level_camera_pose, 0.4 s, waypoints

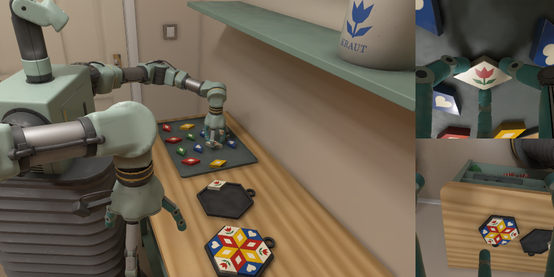R -106 465 403, 0 100 0, 2 0 100, 142, tips 0 -82 147, 71 41 147, -71 41 147. L 57 725 1188, 0 100 0, 95 0 30, 41, tips 0 28 146, 25 -14 146, -26 -14 146. Base. Camera 749, 2 51 86, 100 -4 0
R474616351500600500502500600142t500500500i500500500m500500500 L514681547500600500595500530041t500500500i500500500m500500500 B500500500

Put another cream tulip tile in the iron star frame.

L515675545500600500597500525026t500495498i492504497m508505497
